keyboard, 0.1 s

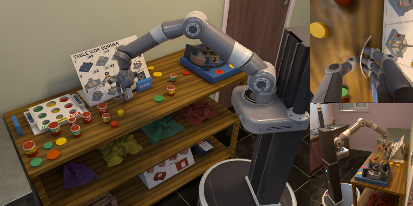R -198 975 1367, -6 99 11, -43 -13 89, 0, tips 0 -14 175, 30 12 178, 0 8 177, -30 13 178. Base. Camera 1010, -2 60 80, 100 4 0

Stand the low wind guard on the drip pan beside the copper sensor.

> d1 r11
